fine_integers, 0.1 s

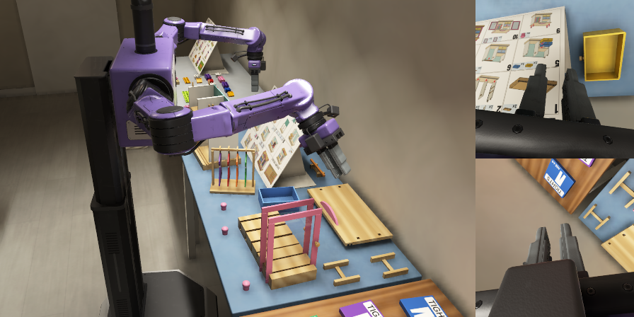R 544 -455 381, 49 -42 -76, -59 49 -64, 16. L 452 458 260, 1 -13 -99, 19 97 -13, 23. Base. Camera 191 -1409 962, 9 87 -49, 100 -10 1
54435,-45533,38131,-11439,24540,-8965,1608,45235,45791,25968,2899,30979,-2081,2253,0,0,0

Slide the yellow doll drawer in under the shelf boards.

54453,-45576,38102,-11436,24545,-8967,1608,45923,50914,19356,-40,31042,-3111,2253,-3,0,4
